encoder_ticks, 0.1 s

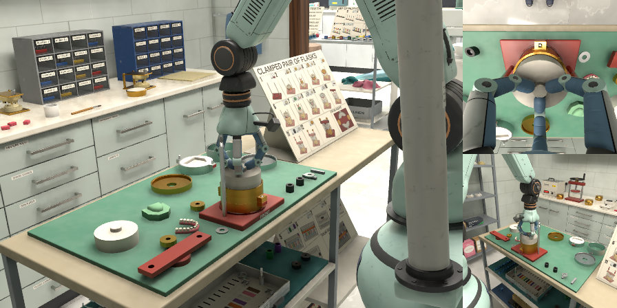R joints -2 13 124 -1 37 -58, 370 10 106, -2 0 -100, 49 87 -2, 18, tips 0 -17 131, 15 9 131, -14 8 131. Torso joints 290. Base. Camera -246 839 499, 58 -75 -32, -80 -60 -4
2029,2198,3459,2040,2472,1386,18,0,-17,131,15,9,131,-14,8,131,290,0,0,2048

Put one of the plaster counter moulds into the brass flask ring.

2028,2205,3462,2039,2462,1387,3,0,-10,128,4,3,125,-5,3,124,290,0,0,2048
